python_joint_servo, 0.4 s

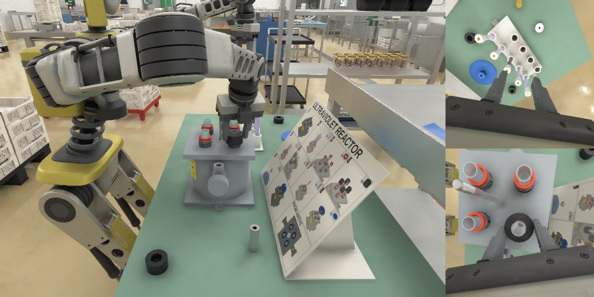R joints 108 34 -111 109 -65 60 -43, 385 -49 202, -11 33 -94, 95 31 0, 47. L joints 121 67 -101 94 -77 106 67, 420 380 331, 0 0 -100, -64 77 0, 44. Torso joints 377. Base. Camera 370 -763 523, -2 89 -45, 100 3 1
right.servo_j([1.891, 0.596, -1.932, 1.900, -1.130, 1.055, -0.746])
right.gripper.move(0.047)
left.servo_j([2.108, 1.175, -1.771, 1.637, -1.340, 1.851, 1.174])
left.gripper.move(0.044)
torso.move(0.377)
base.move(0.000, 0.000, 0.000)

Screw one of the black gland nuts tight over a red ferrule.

right.servo_j([2.108, 0.561, -2.142, 2.119, -1.404, 0.791, 0.290])
right.gripper.move(0.037)
left.servo_j([2.108, 1.175, -1.771, 1.636, -1.341, 1.850, 1.173])
